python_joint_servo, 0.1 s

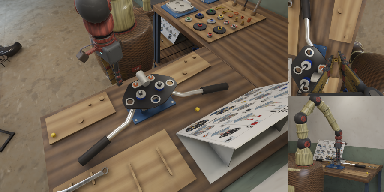R joints 22 -7 37 115 -1 36 -129, 396 -150 981, 0 -1 -100, -96 -29 0, 13. Torso joints 245. Camera 807 -197 1422, -54 20 -82, 43 90 -7
arm.servo_j([0.386, -0.128, 0.648, 1.999, -0.011, 0.621, -2.246])
arm.gripper.move(0.013)
torso.move(0.245)

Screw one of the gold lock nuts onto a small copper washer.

arm.servo_j([0.306, -0.132, 0.604, 1.967, 0.003, 0.702, -2.387])
arm.gripper.move(0.000)
